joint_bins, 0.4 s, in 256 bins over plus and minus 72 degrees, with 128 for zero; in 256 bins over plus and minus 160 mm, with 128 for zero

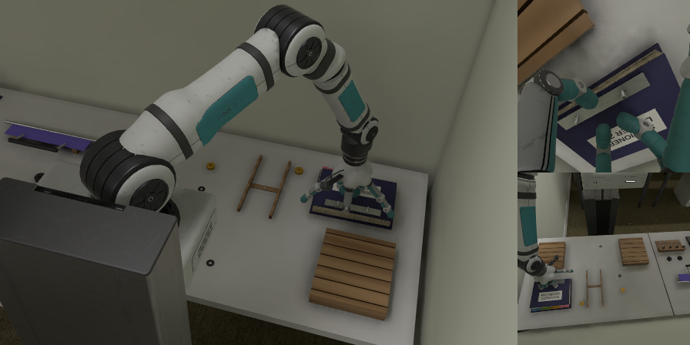R joints 33 65 82 -2 32 -33, 554 -332 69, 1 -3 -100, 100 3 0, 31, tips 0 -24 133, 112 -36 129, 14 18 133, -14 19 133, -112 -37 129. Torso joints 836. Base. Camera -487 -351 1135, 70 18 -69, 27 -96 2

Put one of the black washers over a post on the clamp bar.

123 115 161 127 109 123 49 128 128 128 128 128 128 128 128 128 128 128 128 128 128 128 128 128 128 128
